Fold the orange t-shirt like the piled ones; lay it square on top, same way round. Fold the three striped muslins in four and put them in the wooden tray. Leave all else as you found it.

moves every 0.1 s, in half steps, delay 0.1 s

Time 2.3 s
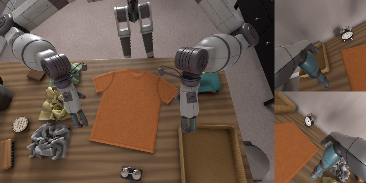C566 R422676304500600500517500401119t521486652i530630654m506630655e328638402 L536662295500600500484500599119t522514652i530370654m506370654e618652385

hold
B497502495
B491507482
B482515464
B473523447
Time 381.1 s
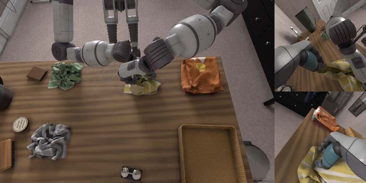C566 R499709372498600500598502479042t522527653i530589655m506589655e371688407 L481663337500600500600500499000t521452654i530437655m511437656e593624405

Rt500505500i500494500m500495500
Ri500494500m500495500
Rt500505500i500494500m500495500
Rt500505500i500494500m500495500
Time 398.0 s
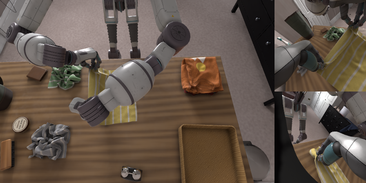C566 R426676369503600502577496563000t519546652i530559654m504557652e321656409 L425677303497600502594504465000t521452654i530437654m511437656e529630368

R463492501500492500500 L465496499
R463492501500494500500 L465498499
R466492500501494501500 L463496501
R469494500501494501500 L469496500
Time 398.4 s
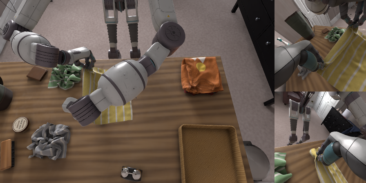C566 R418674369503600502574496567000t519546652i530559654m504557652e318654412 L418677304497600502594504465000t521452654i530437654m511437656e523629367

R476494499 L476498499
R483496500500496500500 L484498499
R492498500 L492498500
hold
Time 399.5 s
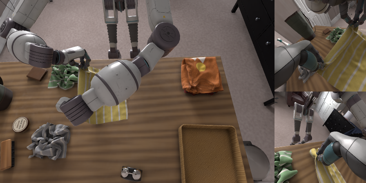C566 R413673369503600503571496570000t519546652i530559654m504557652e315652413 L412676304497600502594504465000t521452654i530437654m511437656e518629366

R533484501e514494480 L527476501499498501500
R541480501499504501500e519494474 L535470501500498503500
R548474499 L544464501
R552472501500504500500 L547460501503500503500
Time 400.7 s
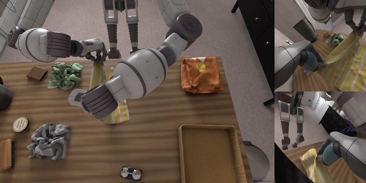C566 R440661369502600502576497565000t519546652i530559654m504557652e333652396 L436656304492600502594508468000t521452654i530437654m511437656e540622369

R559514499 L559488502501500501500e543498516
R557520499500502500500 L559496502e543496516
R555526501 L561508501e543500519
R554530499 L561516501
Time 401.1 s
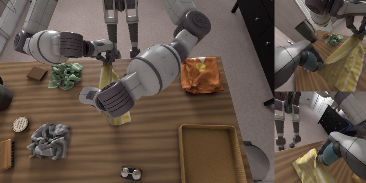C566 R452662369502600502577497564000t519546652i530559654m504557652e343654391 L448653304491600502594510468000t521452654i530437654m511437656e549622372

R554532499497500500500 L559522502
R552532501 L558524503
R552534501 L557526502
R551534499 L558526501500500497500
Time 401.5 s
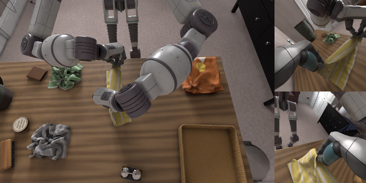C566 R463669369501600501577498564000t519546652i530559654m504557652e351658388 L460657305491600502594510468000t521452654i530437654m511437656e556624376

R548538499e532512492 L554532502e531506519
R545540499 L552534501e531504519
R544542501499500501500 L550536501500500497500
R541544501 L548540502
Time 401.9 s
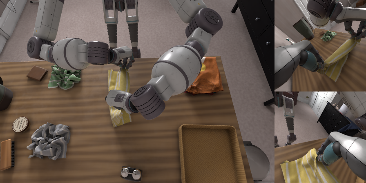C566 R473676368501600501577498564000t519546652i530559654m504557652e358660387 L471663305492600502595508468000t521452654i530437654m511437656e563625380

R541546501 L544544501500502497500
R538548501 L541546501
R538550501 L540546499499502499500
R537548499497500500500 L541548501497502497500
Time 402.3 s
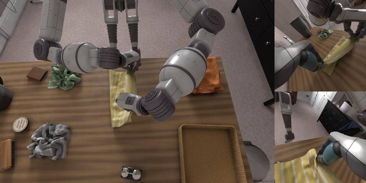C566 R481685368500600501577499564000t519546652i530559654m504557652e365664387 L480671305493600502594507468000t521452654i530437654m511437656e567629384

R538548501 L540550502499502496500
R535548501 L540548502e514510514
R535550501 L538550501500502497500e514510514
R535550498 L538548501e513510513
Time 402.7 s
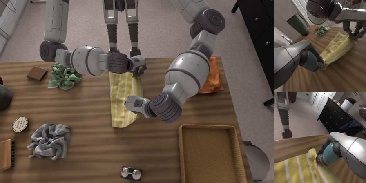C566 R489695369500600500577500564000t519546652i530559654m504557652e371668388 L488681305495600501594505467000t521452654i530437654m511437656e570632387

R533548501 L535546501500502497500
R525542500 L533538501
R518534501 L525532502
R511526500 L518522501499502499500
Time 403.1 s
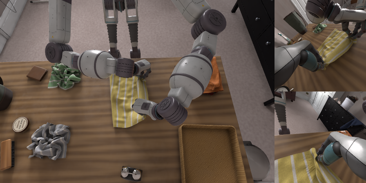C566 R495705368500600500577500564000t519546652i530559654m504557652e376672389 L495690305496600501594504466000t521452654i530437654m511437656e572634389

R506514500 L511510500
hold
hold
hold
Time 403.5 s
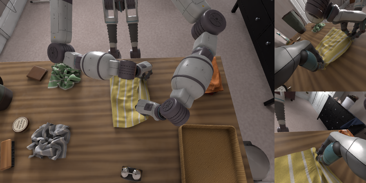C566 R497708368500600500577500564000t519546652i530559654m504557652e378673390 L498693305497600501594503465000t521452654i530437654m511437656e573636390

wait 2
R500502500499500501500t506531487i498478489
R500506500t505520492i499490494m502500498
R500508500497500503500t503498499i500515502m501517502
R500508500t502482501i500527501m500529503
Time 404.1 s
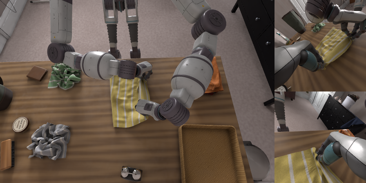C566 R497709368499600499577501564000t519547651i530561654m505560652e378673390 L498693305497600501594503465000t521452654i530437654m511437656e573635390

Rt503477502i499524501m501522501
Ri500518499m501516500
Rt500493501i500512500m501506500
Ri500508499
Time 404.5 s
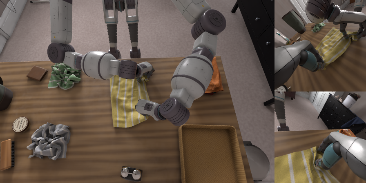C566 R497710368499600499577502564038t522528653i530586654m506586654e378673390 L498693305497600501594503465000t521452654i530437654m511437656e573635390

Ri500502500
Rt500501500
Ri500497501
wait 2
Ri500498500
hold
Ri500498500
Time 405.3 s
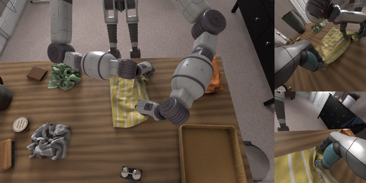C566 R497710368499600499577502564042t522527653i530589655m506589655e378673390 L498693305497600501594503465000t521452654i530437654m511437656e573635390

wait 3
R503502500497500503500 L501502499
R504500501496500507500 L504502499
R506500503493500510500i501499499 L507504498
R509498503490500513500 L511504500
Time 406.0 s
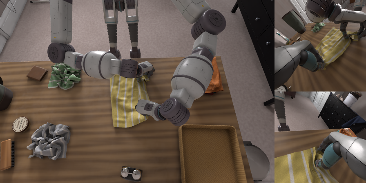C566 R497709368497600497577504564041t522527653i530588655m506589655e379673389 L498693305497600501594503465000t521452654i530437654m511437656e573636390

R510498504486500514500 L513504501
R513496504488500516500 L513504501
R520498505489500514500i499501501 L511504500
R526498505490500510500 L513506498
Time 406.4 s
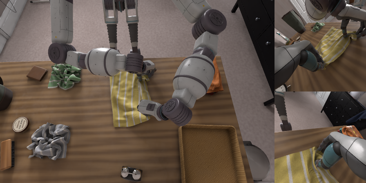C566 R498709369488599490576516563041t522527653i531587654m506589654e382669386 L500694305497600501594503465000t521452654i530437654m511437656e573636391

R530500507494500506500i499502501 L514506500
R528500505496500504500i500503501 L514506500
R528500505i500504501 L513504501
R528502505497500503500i500505501 L513504501
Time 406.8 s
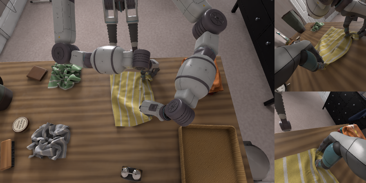C566 R504708370482597485575523562041t522527653i530587655m506589655e389667384 L503695305497600501594503465000t521452654i530437654m511437656e574636392

R528502505i500504500 L514506500
R530502507497500503500i500505500 L513506498
R528502505 L514506500
R528502505497500503500 L514504500
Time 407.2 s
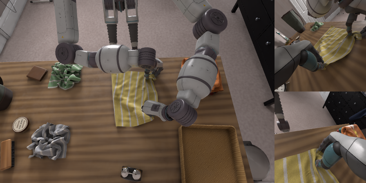C566 R509708371480597484575526562041t522527653i530588654m506589655e395667383 L506696305497600501594503465000t521452654i530437654m511437656e575636392

R527502504i500504501 L514504500
R526502505e523492494 L511504500
R520502503497500500500 L508504500e504494501
R513502501 L507502498
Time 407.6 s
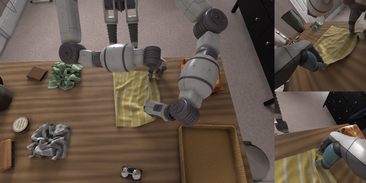C566 R515708372479596483574527561041t522527653i530589655m506589655e401666382 L508697305497600501594503465000t521452654i530437654m511437656e576637393

R507502501
Ri500504500
hold
hold
L500500500501498501500
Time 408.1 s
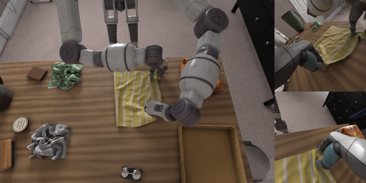C566 R516708372479596483574527561042t522527653i530590654m506589655e402665382 L509697305497600501594503465000t521452654i530437654m511437656e576636393

hold
Ri499503501 L500500500500500500500
L500500500
R501500499500500503500
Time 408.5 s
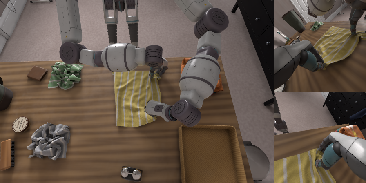C566 R516708372479596483574527561042t522527653i530590655m506589655e402665382 L509697305497600501594503465000t521452654i530437654m511437656e576636393

R501496499501502504500
R503492497503502506500
R503490497503502506500i501501500
R504486496504502507500i501498500
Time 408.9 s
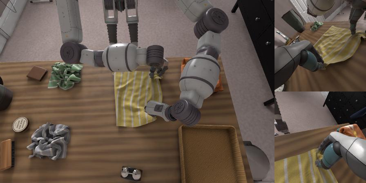C566 R516707372476596484574529561043t522527653i529592655m506589655e403664381 L509697305497600501594503465000t521452654i530437654m511437656e576636393

R501488493506504508500i501497499
R500492489507506510500
R498496484506508511500i500499500
R498498484506508511500
